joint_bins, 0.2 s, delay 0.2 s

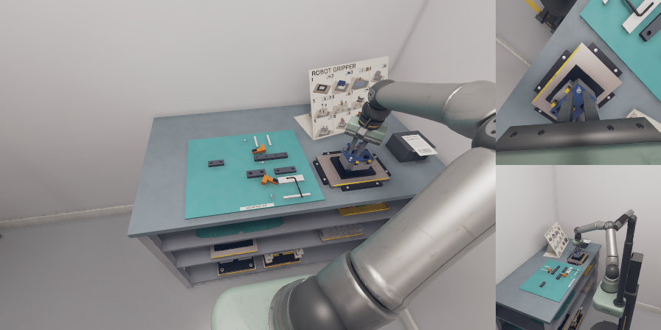R joints 73 40 54 94 -36 65 -146, 475 -318 130, -1 -2 -100, 68 73 -2, 16. Torso joints 531. Base. Head -9 49. Camera 10 138 660, 65 -10 -75, -15 -99 0

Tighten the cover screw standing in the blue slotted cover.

128 128 128 128 128 128 128 37 128 128 128 128 128 128
